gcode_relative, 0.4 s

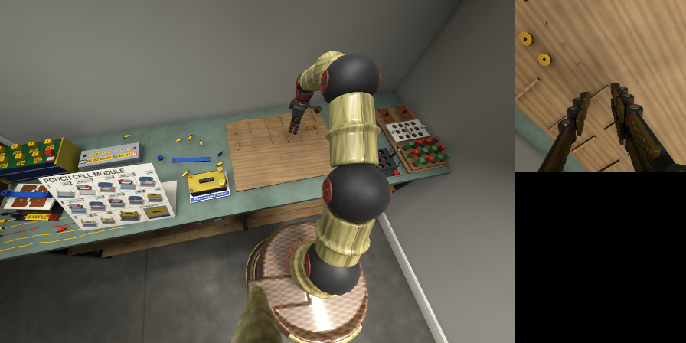R 693 -75 118, -1 1 -100, -87 49 1, 33. Camera 43 185 943, 45 -4 -89, -9 -100 0

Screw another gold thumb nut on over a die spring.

G91 G1 X52.9 Y-78.3 Z-35.9 A0.3 B-0.3 C26.7 S33.4
